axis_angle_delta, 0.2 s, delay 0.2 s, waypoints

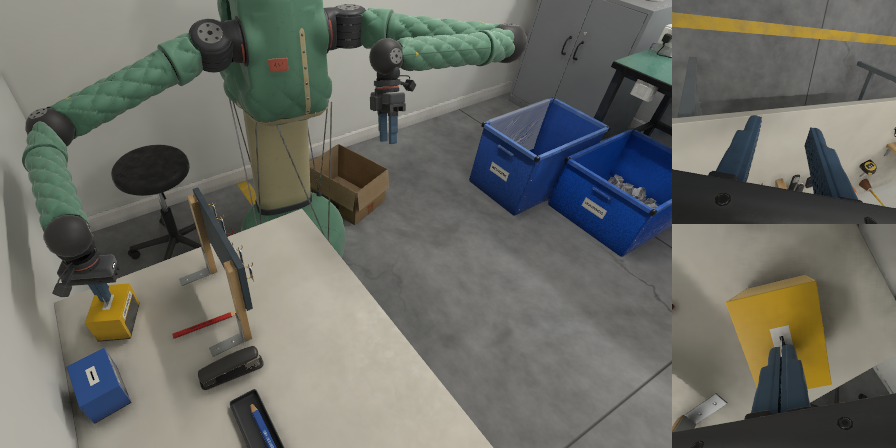R 760 -678 111, -1 0 -100, -27 -96 0, 0. L 662 113 313, 41 -9 -91, 91 4 41, 42. Base. Camera 1562 -408 985, -66 27 -70, 37 93 1

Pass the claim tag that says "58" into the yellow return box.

right position: 0.1 0.0 -1.0; rotation: -0.30 -0.95 0.09 0.7
left position: 0.0 0.0 0.0; rotation: -0.75 -0.30 0.58 0.4
base: 0.0 0.0 0.0
